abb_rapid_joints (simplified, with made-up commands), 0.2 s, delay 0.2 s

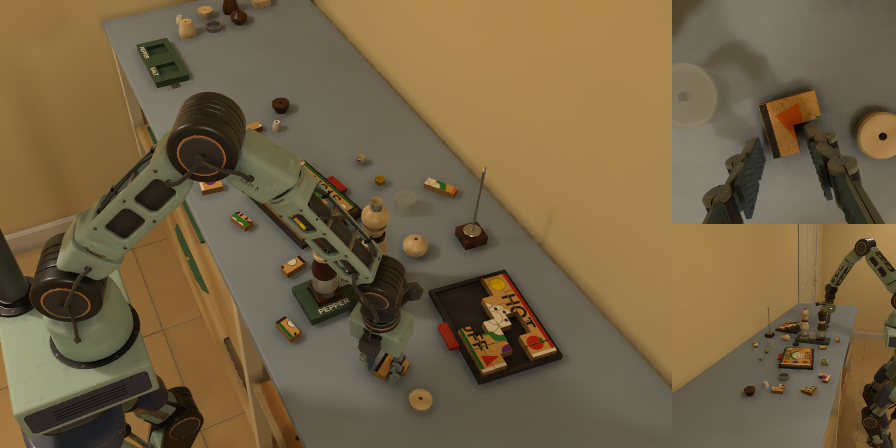R joints 21 37 -8 106 20 35 -78, 483 -205 31, 10 7 -99, 55 -83 0, 41. Torso joints 387. Base. Camera 97 -806 1135, 30 63 -72, 90 -43 0
MoveAbsJ [21.3,37.2,-8.4,106.3,20.0,35.2,-77.8], v10, fine, tool0;
g_MoveTo 40.8;
Set_torso [387.3];
Set_base [0.0,0.0,0.0];

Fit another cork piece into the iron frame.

g_MoveTo 19.8;
Set_base [0.0,0.1,0.0];
